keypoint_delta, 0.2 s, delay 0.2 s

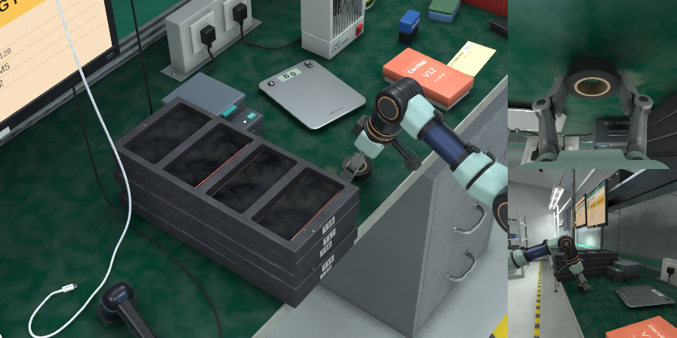R 155 1240 1295, -30 93 22, -58 0 -82, 60. Base. Camera 1277, -3 69 72, 100 5 0

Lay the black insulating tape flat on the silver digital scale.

R494465517495500491506500506
